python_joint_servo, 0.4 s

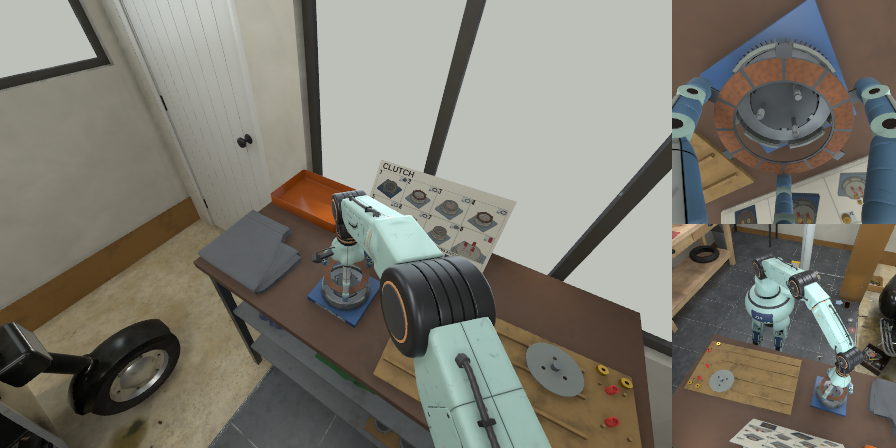R joints -47 65 50 -3 63 18, 459 505 104, 0 1 -100, 86 51 0, 140, tips 0 -78 148, 67 39 148, -68 39 148. Torso joints 321. Base. Camera 36 256 776, 59 40 -70, 56 -83 0
arm.servo_j([-0.825, 1.126, 0.870, -0.052, 1.094, 0.316])
arm.gripper.move(0.140)
arm.move_thumb(0.000, -0.078, 0.148)
arm.move_index(0.067, 0.039, 0.148)
arm.move_middle(-0.068, 0.039, 0.148)
torso.move(0.321)
base.move(0.000, 0.000, 0.000)

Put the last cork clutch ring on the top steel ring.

arm.servo_j([-0.821, 1.178, 0.855, -0.052, 1.056, 0.314])
arm.gripper.move(0.125)
arm.move_thumb(0.000, -0.064, 0.151)
arm.move_index(0.048, 0.027, 0.153)
arm.move_middle(-0.048, 0.027, 0.153)
